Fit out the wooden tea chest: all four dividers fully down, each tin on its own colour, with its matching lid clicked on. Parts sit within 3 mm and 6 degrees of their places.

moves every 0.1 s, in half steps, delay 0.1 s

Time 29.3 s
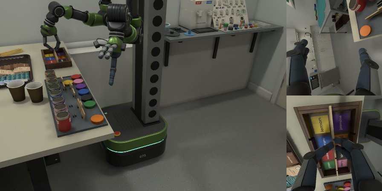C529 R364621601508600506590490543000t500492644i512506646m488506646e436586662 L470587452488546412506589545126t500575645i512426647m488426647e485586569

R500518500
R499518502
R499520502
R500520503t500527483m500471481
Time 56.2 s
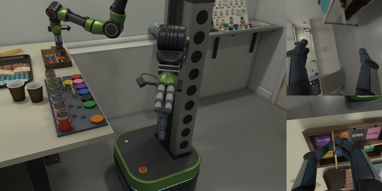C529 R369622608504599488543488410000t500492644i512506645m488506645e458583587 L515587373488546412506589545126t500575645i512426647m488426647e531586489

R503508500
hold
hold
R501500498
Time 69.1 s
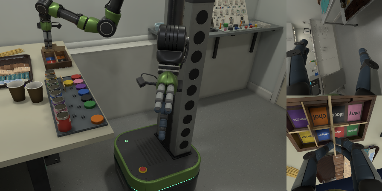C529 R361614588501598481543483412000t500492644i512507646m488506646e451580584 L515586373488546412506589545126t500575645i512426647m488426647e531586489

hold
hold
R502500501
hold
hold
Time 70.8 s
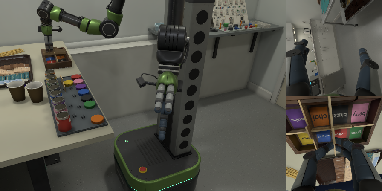C529 R362618588499599486545488411000t500492644i512507645m488506646e454581583 L515587373488546412506589545126t500575645i512426647m488426647e531586489

R504502498500502500500
R504500498500504500500
R505500497500506500500
R503500500500502500500
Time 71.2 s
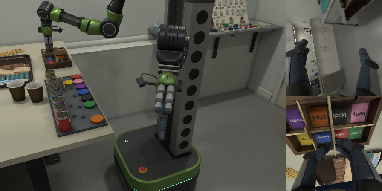C529 R362618588499599486543488411000t500492644i512506645m488507646e454581583 L515587373488546412506589545126t500575645i512426647m488426647e531586489

R502502501
R500504503501498498500t500528483i500475485m500473483
R502504504
R502504504
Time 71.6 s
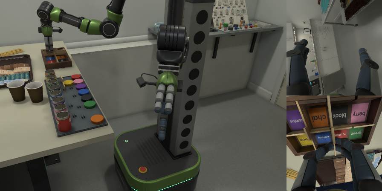C529 R362619588499599487543488411000t500492644i512506645m488507646e454581583 L515586373488546412506589545126t500575645i512426647m488426647e531586489

R505504504501500498500
R505504504500500497500
R504502501501500496500
R503502500
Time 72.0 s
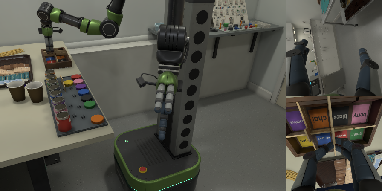C529 R362620588500599487543488411000t500492644i512506645m488506646e454581583 L515587373488546412506589545126t500575645i512426647m488426647e531586489

R504502498501496498500
R505500497500494500500
R507500495500494500500
R504500498500498500500
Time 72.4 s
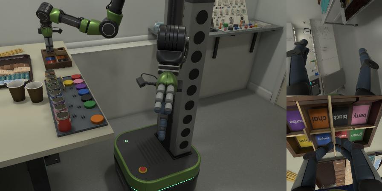C529 R362620588501599487545488411000t500492644i512507645m488506646e454581583 L515587373488546412506589545126t500575645i512426647m488426647e531586489

R502500501500502500500
R502500504500504500500
R501500506500506500500
R500500503500502500500
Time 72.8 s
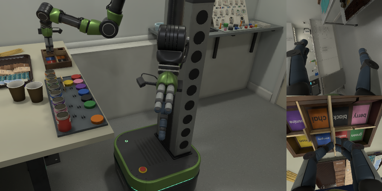C529 R362620588501599488544488411000t500492644i512507645m488506646e454581583 L515587373488546412506589545126t500575645i512426647m488426647e531586489

R503500500500498500500
R504500495500494500500
R504498495500492500500
R503500497501496498500
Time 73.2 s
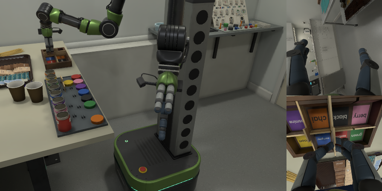C529 R362620588502599488545488412000t500492644i512507645m488506646e454581583 L515586373488546412506589545126t500575645i512426647m488426647e531586489

R500502500500502497500
R499502502
R499502502500504497500
R499500502500502500500
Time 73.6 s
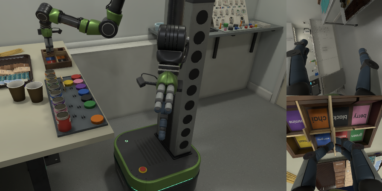C529 R362621588503599488545488411000t500492644i512507646m488506646e453581583 L515586373488546412506589545126t500575645i512426647m488426647e531586489

hold
hold
hold
R502502501500500497500
R497506503496500492500
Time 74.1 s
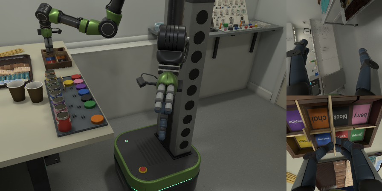C529 R362621588503599488544488411000t500492644i512507646m488506646e453581583 L515586373488546412506589545126t500575645i512426647m488426647e531586489

R495508503493500489500
R496508502
R499508502
Ri500474484m500473483
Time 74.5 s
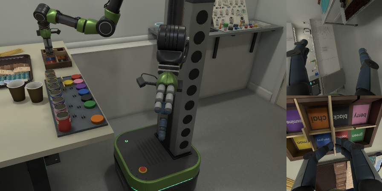C529 R361622588508599485543483412000t500492644i512507646m488506646e450580583 L515586373488546412506589545126t500575645i512426647m488426647e531586489

R501504498
R504502498
R505500497
hold
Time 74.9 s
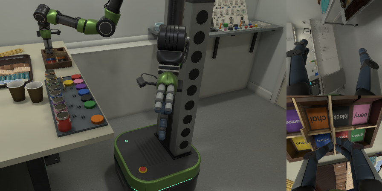C529 R361623588508599485543483412000t500492644i512507645m488506646e450580583 L515587373488546412506589545126t500575645i512426647m488426647e531586489

R504500498
R503504500
R502506501
R502510501
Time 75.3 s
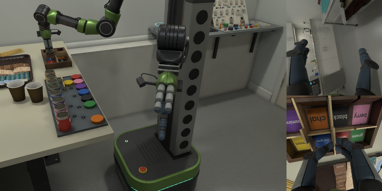C529 R362624588508599485543483412000t500492644i512507645m488506646e450580583 L515586373488546412506589545126t500575645i512426647m488426647e531586489

R500512500
R500512500
R502510501
R502510501
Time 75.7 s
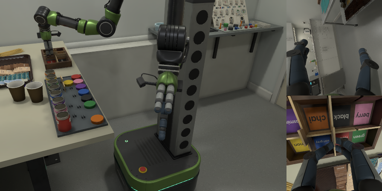C529 R361626588508599485543483412000t500492644i512507646m488506646e450580583 L515586373488546412506589545126t500575645i512426647m488426647e531586489

hold
R502504501
Rt500527484m500473482
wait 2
Rt500516492i500484492m500484491
Rt500502499i500498499m500498499
Rt500499500i500501500m500501500
Rt500498500i500502500m500502500
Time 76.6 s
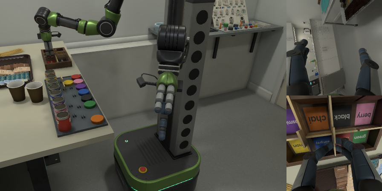C529 R361627588508599485543483412000t500491644i512508646m488508646e450580583 L515587373488546412506589545126t500575645i512426647m488426647e531586489

Rt500497500i500502500m500502500
hold
hold
Ri500502500m500503500
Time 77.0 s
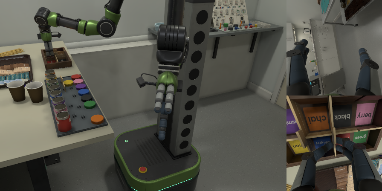C529 R361627588508599485543483412005t500488644i512510646m488510646e450580583 L515586373488546412506589545126t500575645i512426647m488426647e531586489

R501494498t500498501i500503500
R501488498m500503500
R500474500t500498501
R502454501
R502436501
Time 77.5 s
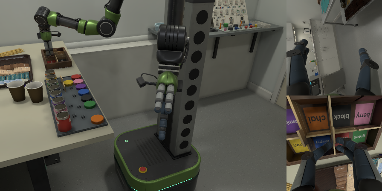C529 R361625588508599485543483412009t500486645i512513646m488513646e450580583 L515586373488546412506589545126t500575645i512426647m488426647e531586489

R502422501
R505422494500494500500
R515434478502482501500
R524450460502470501500t500499500
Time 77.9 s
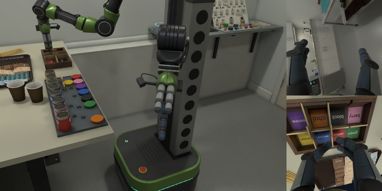C529 R361614588508599485544483412010t500486645i512513646m488513646e448579583 L515586373488546412506589545126t500575645i512426647m488426647e531586489

R534464445502460504500
R540474434501456506500
R542482429501456506500
R543486427502456504500
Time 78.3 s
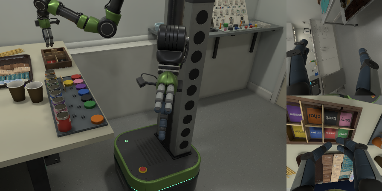C529 R366606579508599488562485423011t500485645i512513646m488513646e452581581 L515587373488546412506589545126t500575645i512426647m488426647e531586489

R543490427502456504500
R543492427501456506500
R544494425499456504500
R544494425499456504500
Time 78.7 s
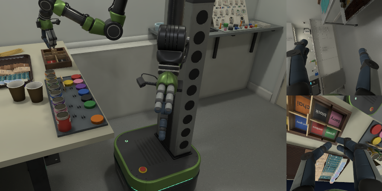C529 R373604566508599492580489442011t500485645i512513646m488513646e460583578 L515587373488546412506589545126t500575645i512426647m488426647e531586489

R544496425500456503500
R543498427501456506500
R543500427501456506500
R543500427501456506500
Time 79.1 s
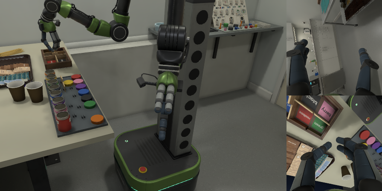C529 R381604553507600494593491465011t500485645i512513646m488513646e466584577 L515587373488546412506589545126t500575645i512426647m488426647e531586489

R545502428501456506500
R543504427499456504500
R543506427500456503500
R543506427500456503500
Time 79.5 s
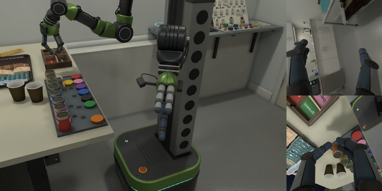C529 R388604540505600497599495491011t500485645i512513646m488513646e471585577 L515587373488546412506589545126t500575645i512426647m488426647e531586489

R543508427501454506500
R543512430501454506500
R543518430501456506500
R540524437499458504500
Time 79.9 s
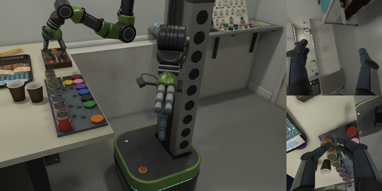C529 R395606527503600499598498518011t500485645i512513646m488513646e474586577 L515587373488546412506589545126t500575645i512426647m488426647e531586489

R531532448499464504500
R522534463499472502500
R512532482499484502500
R507522495
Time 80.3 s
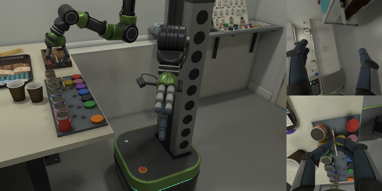C529 R401611517500600500592500540011t500485645i512513646m488513646e477586578 L516587373488546412506589545126t500575645i512426647m488426647e531586489

R503512503
hold
hold
hold
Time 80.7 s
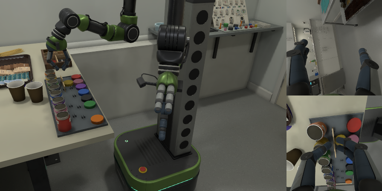C529 R402614516500600500590500543011t500485645i512513646m488513646e478586579 L515587373488546412506589545126t500575645i512426647m488426647e531586489

R499504502
R499512502
R499524502
R499536502
R502544501
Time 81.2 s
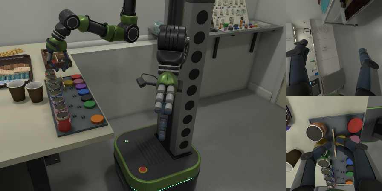C529 R401616516500600500590500543011t500485645i512513646m488513646e478586579 L515587373488546412506589545126t500575645i512426647m488426647e531586489

R502548501
R503542503
R500534503
R500524503
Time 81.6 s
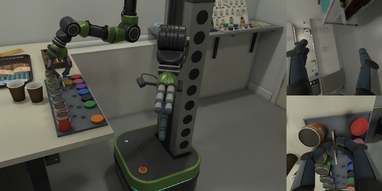C529 R401624516500600500590500543011t500485645i512513646m488513646e480586580 L515587373488546412506589545126t500575645i512426647m488426647e531586489

R502514501
R502506501
R502502501
hold
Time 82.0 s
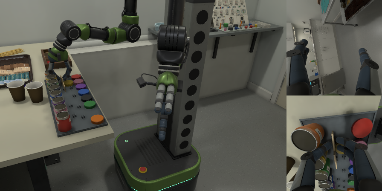C529 R401627516500600500590500543011t500485645i512513646m488513646e481586581 L515587373488546412506589545126t500575645i512426647m488426647e531586489

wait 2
Rt500504500i500496500m500496500
hold
Rt500504500
Rt500504500i500496500m500496500
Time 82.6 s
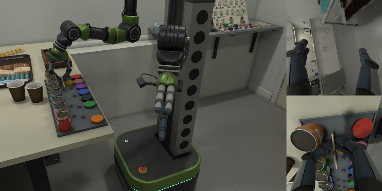C529 R401627516500600500590500543006t500488645i512511646m488511646e481586581 L515587373488546412506589545126t500575645i512426647m488426647e531586489

Rt500504500i500496500m500496500
Rt500499500i500496500m500496500
Rt500506497i500496498m500496498
Rt500520489i500486493m500487493
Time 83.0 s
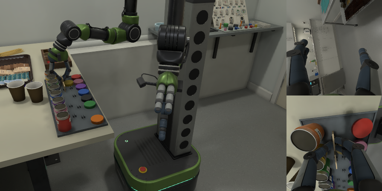C529 R401627516500600500590500543001t500489646i512508647m488508647e481586581 L515587373488546412506589545126t500575645i512426647m488426647e531586489

Rt500531480i500478487m500478487
Rt500532478i500476486m500476486
R502494501i500475486
R502486501t500530480m500475486
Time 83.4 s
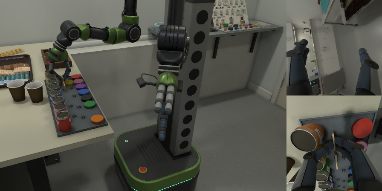C529 R401627516500600500590500543000t500493644i512507646m488507646e481586581 L515587373488546412506589545126t500575645i512426647m488426647e531586489

R500468500i500475485
R500448500
R500426500
R500408503
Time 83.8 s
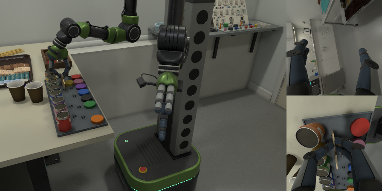C529 R401623516500600500590500543000t500493644i512507646m488507646e480586580 L515587373488546412506589545126t500575645i512426647m488426647e531586489

R499406504501504498500
R498416512501510498500
R494436523501522496500
R489454542501532496500
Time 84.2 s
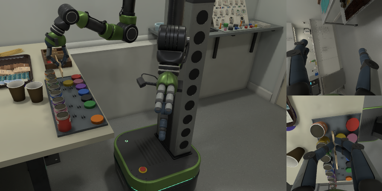C529 R401608517500600500591500541000t500493644i512507646m488507646e476586577 L516587373488546412506589545126t500575645i512426647m488426647e531586489

R483466556499540494500
R483476566501544493500
R481482572501546493500
R480486573502548494500
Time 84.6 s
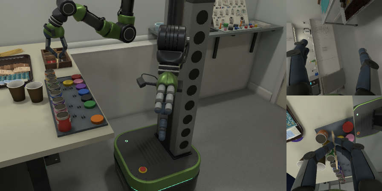C529 R399601525503600499598497520000t500493644i512507646m488507646e474585576 L515587373488546412506589545126t500575645i512426647m488426647e531586489

R480490573502548494500
R481492572502546494500
R480494573502546494500t500529481m500475485
R478494572501546496500
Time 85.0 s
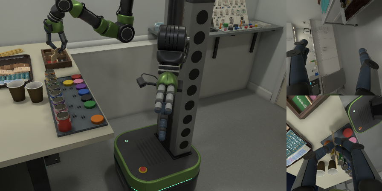C529 R395599538507600498599493492000t500493644i512507646m488507646e472585577 L515587373488546412506589545126t500575645i512426647m488426647e531586489

R480498573501548496500
R481500572502546494500
R480500573502546494500
R480502573502546494500
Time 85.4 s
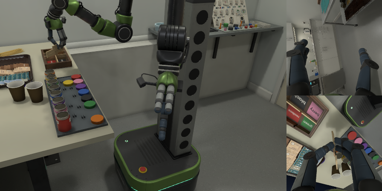C529 R392598550510599496593490464000t500493644i512507646m488507645e470585577 L515587373488546412506589545126t500575645i512426647m488426647e531586489

R480502573499546494500
R480506573499546494500
R481508572502546494500
R481510572502546494500
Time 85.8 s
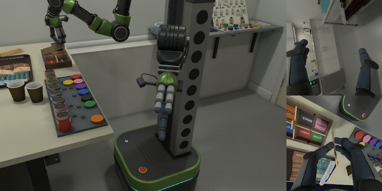C529 R388599562512599493579486440000t500493644i512507646m488507645e466584578 L515587373488546412506589545126t500575645i512426647m488426647e531586489

R481514572502546494500
R482518570502546494500
R486526563502544494500
R490536548501540496500
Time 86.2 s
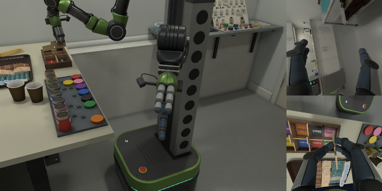C529 R384602575513599490558484420000t500493644i512507646m488507645e462584580 L515587373488546412506589545126t500575645i512426647m488426647e531586489

R493548531500528497500
R497560516501516498500
R501558506
R502544501
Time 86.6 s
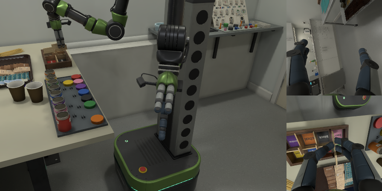C529 R383609581514598487542483411000t500493644i512507646m488507645e462584582 L515586373488546412506589545126t500575645i512426647m488426647e531586489

R503526500
R500512500
R502506501
hold
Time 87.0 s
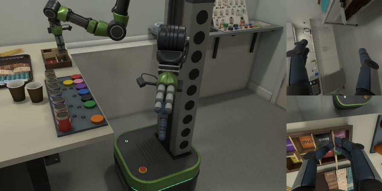C529 R383616581514598488541483410000t500493644i512507646m488507645e464584582 L515587373488546412506589545126t500575645i512426647m488426647e531586489

hold
Rt500528482i500474484
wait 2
R502502501505500504500
R502506501509500505500
